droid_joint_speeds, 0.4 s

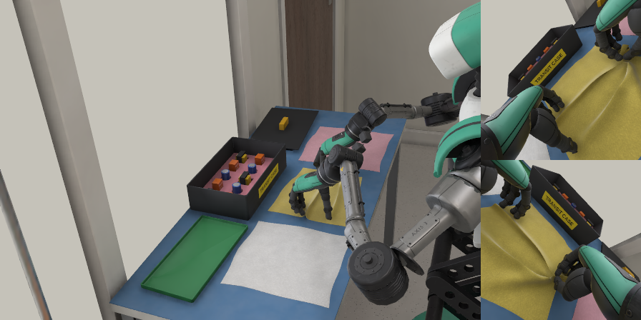R joints 47 46 -46 132 31 -86 49, 465 -104 12, 1 1 -100, 98 21 1, 7, tips 17 38 120, 21 52 121, 4 68 123, -12 66 122, -28 68 110. L joints 58 47 -58 129 34 -81 52, 475 82 14, 3 0 -100, -96 27 -3, 67, tips 14 8 124, 21 -75 126, 4 -73 125, -12 -56 122, -28 -62 109. Torso joints 167. Base. Camera 112 1230 849, 38 -78 -49, -92 -39 -8

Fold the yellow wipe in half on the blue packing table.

[-0.01, 0.00, -0.01, -0.02, -0.01, 0.02, 0.00, 1.00, 0.001, 0.016, -0.004, -0.004, -0.025, -0.003, 0.002, -0.020, -0.002, 0.000, -0.025, 0.001, -0.001, -0.027, 0.000, 0.00, 0.00, 0.00, -0.01, 0.00, 0.00, 0.00, 0.39, -0.002, -0.016, 0.002, 0.000, 0.004, 0.000, 0.000, 0.000, -0.002, -0.003, -0.025, 0.000, 0.001, -0.017, 0.000, 0.000, 0.000, 0.000, 0.000]
